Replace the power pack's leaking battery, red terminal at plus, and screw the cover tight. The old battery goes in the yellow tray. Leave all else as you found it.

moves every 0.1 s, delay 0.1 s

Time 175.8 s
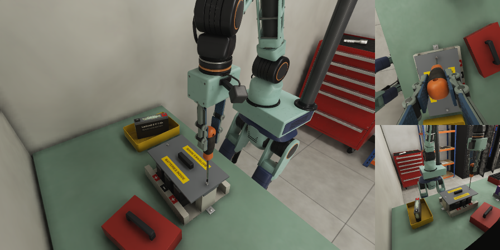C537 R512584348500600500442500419031e550498425

R500500496500440500500
R500500497499440500500
R502500498499440499500
R503500498500440499500e488503504
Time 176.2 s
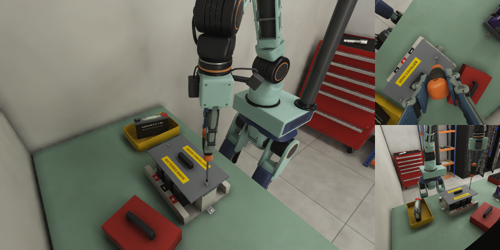C537 R512584347500600499527500404031e547499426

R503500498500440500500
R502500499500440500500
R503500500500440499500
R503500500500440499500
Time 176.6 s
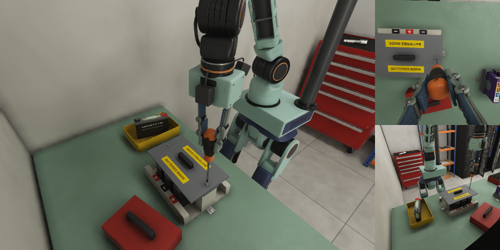C537 R513584346500600500592500461031e543500428

R503500501500439499500e488505507
R503499502500440500500
R502500502500441500500
R502500503500439499500e485506508
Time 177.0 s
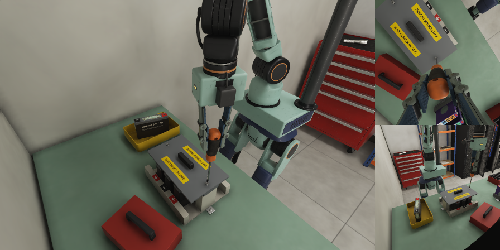C537 R514584347500600500588500548031e538502430

R501500503500440499500
R499500503500440499500
R500500503500440499500
R499500503500441499500e479512509
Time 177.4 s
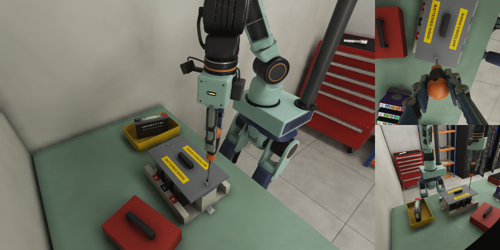C537 R514584348500600500518500598031e531505434

R498500503499439499500
R498500502499440499500
R498500501500439500500
R498500501500439500500
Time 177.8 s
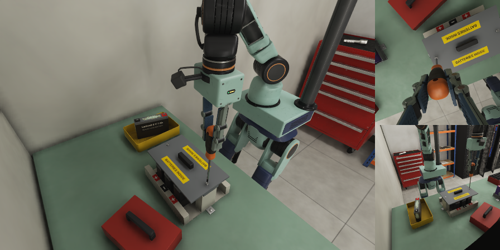C537 R514584349500600500433500575031e522511437

R497501500500445499500e478520502
R498503500500464499500
R499505500
R501505500500498500500
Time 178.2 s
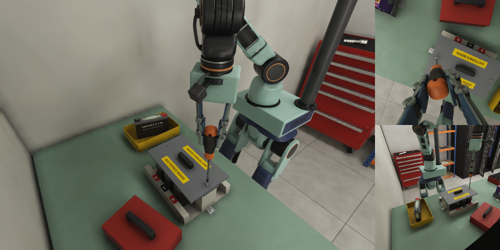C537 R513585349500600500402500519031e515517437

R501504500
R500502500
hold
hold
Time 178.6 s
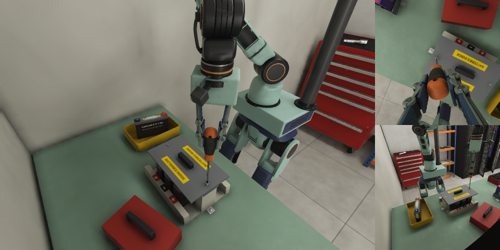C537 R513586349500600500402500519031e515517437

hold
R502502500500523500500
R503502500500547500500
R503502499501556501500
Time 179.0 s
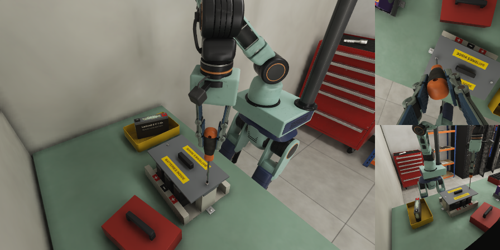C537 R513586349500600500409500541031e519514437

R503502498501557500500
R502502498501558500500e519486495
R503502498500557501500
R502502498500557501500
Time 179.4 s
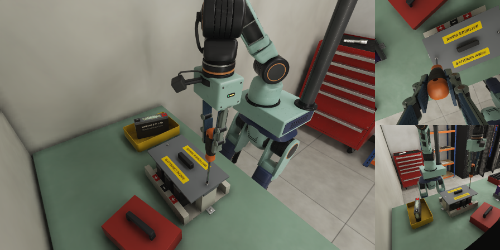C537 R514586348500600500470500595031e528507435

R501502497501557500500
R500502497501557500500
R500502497501558500500e514494493
R500502498500557501500
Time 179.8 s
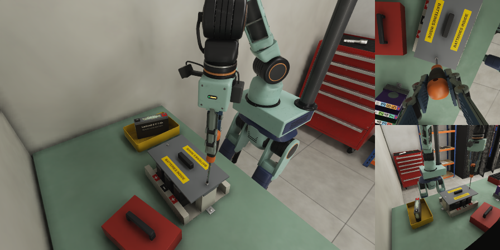C537 R515586347500600500552500586031e535503432

R499502498500556500500
R498502498501556500500
R497502498501557500500
R497502499501557500500
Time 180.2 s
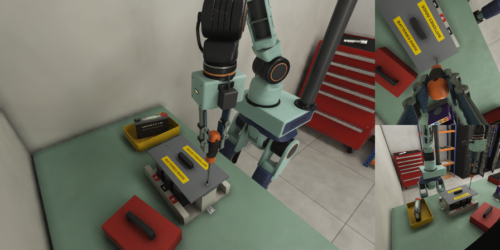C537 R514586346500600500598500519031e541501428

R497502500500558501500e508497496
R498502500500558501500
R497502501501556500500
R497502501501557500500
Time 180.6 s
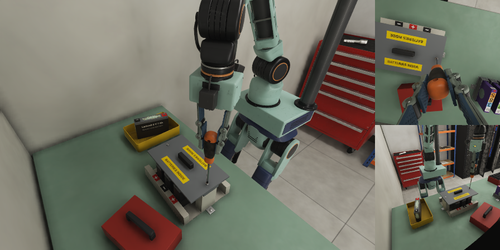C537 R513586346500600500579500439031e544500426

R498502502501558501500
R499502503501557501500
R499502503501557501500
R499502503501557500500
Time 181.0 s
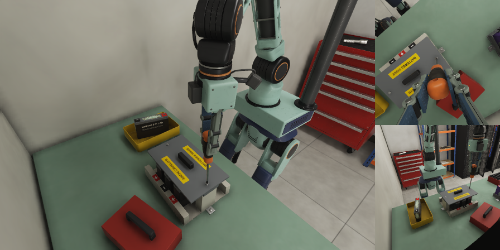C537 R512586347500600500508500400031e549499425

R500502503501558501500
R501502503501557501500e507498500
R501502503501557501500
R501502503500557500500
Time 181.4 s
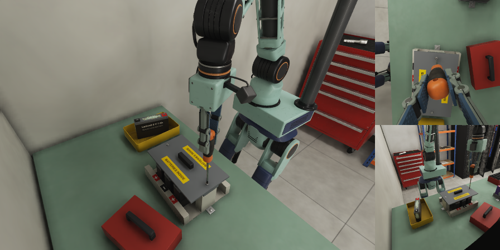C537 R512586348500600500430500428031e552498424

R502502503501558500500
R503502502501558501500
R503502501501553501500
R502502501501534500500
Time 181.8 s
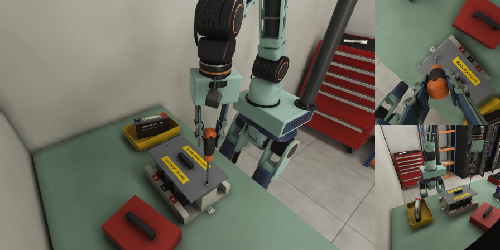C537 R513586349500600500400500505031e556497423

hold
hold
hold
R500497500501497500500
